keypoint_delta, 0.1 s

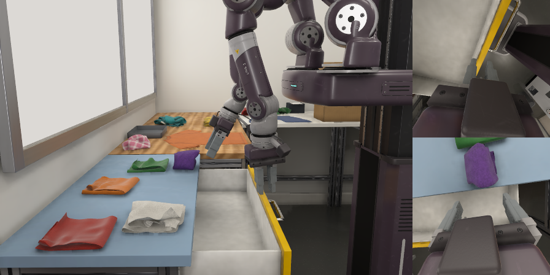R 12 272 1169, -46 89 -2, -4 0 100, 94. L 157 313 890, 8 99 10, 98 -9 20, 23. Base. Camera 1136, 0 19 98, 100 1 0

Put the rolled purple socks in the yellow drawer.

R475493503501501503500501494 L500500500 B500500500
